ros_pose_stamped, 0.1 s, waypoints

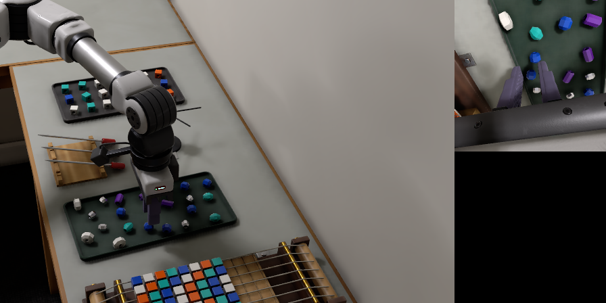R 657 -176 59, 0 -1 -100, 18 98 -1, 23. Base. Camera 279 -969 930, 43 64 -64, 86 -50 7
pose: {position: {x: 0.6574, y: -0.1758, z: 0.0591}, orientation: {x: -0.091, y: -0.996, z: 0.003, w: 0.000}}
gripper: {position: 0.0231}
base: {forward: 0.0000, left: 0.0000, turn_left: 0.000}

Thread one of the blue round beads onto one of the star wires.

pose: {position: {x: 0.6594, y: -0.1668, z: 0.0388}, orientation: {x: -0.091, y: -0.996, z: 0.003, w: 0.000}}
base: {forward: 0.0000, left: 0.0004, turn_left: 0.000}
